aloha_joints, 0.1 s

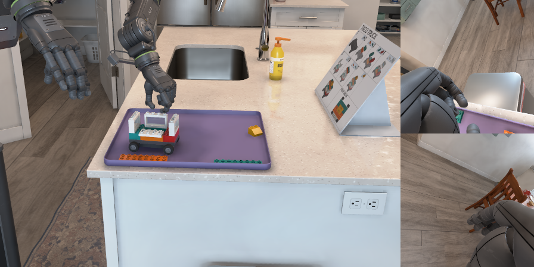R joints 120 29 -118 101 -104 61 -103, 576 -82 339, 0 0 -100, 100 0 0, 81, tips 13 -10 103, 18 89 104, 3 90 105, -11 90 102, -24 88 86. L joints 61 80 -87 131 35 -54 64, 425 283 149, -2 1 -100, -100 8 2, 14, tips 14 -20 91, 14 -56 91, 5 -36 62, -8 -33 56, -18 -33 50. Torso joints 910. Base. Camera 1247 -535 588, -59 70 -40, 76 64 1
[1.067, 1.397, -1.521, 2.282, 0.616, -0.944, 1.119, 0.18, 0.014, -0.020, 0.091, 0.014, -0.056, 0.091, 0.005, -0.036, 0.062, -0.008, -0.033, 0.056, -0.018, -0.033, 0.050, 2.093, 0.498, -2.056, 1.761, -1.807, 1.065, -1.791, 1.00, 0.013, -0.010, 0.103, 0.018, 0.089, 0.104, 0.003, 0.090, 0.105, -0.011, 0.090, 0.102, -0.024, 0.088, 0.086, 0.910, 0.000, 0.000, 0.000]

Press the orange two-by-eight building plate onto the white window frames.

[1.074, 1.442, -1.563, 2.194, 0.866, -0.642, 0.562, 0.14, 0.015, -0.023, 0.091, 0.014, -0.055, 0.091, 0.005, -0.037, 0.062, -0.008, -0.033, 0.056, -0.018, -0.033, 0.050, 2.092, 0.498, -2.056, 1.759, -1.807, 1.065, -1.792, 1.00, 0.013, -0.010, 0.103, 0.018, 0.089, 0.104, 0.003, 0.090, 0.105, -0.011, 0.090, 0.102, -0.024, 0.088, 0.086, 0.910, 0.000, 0.000, 0.000]
